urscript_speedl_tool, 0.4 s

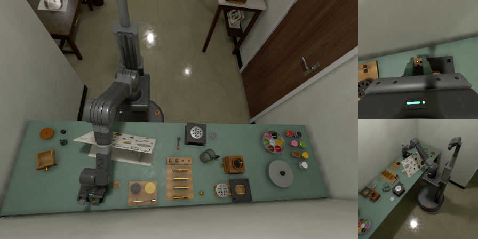R -325 1114 -75, -4 84 -54, -100 1 9, 19. Base. Camera 2003, 13 92 37, 99 -14 0

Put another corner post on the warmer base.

speedl(in_tool([0.000, -0.003, 0.000, 0.00, 0.00, 0.00]), a=5)
rq_move(255)
set_base([0.000, 0.000, 0.000])
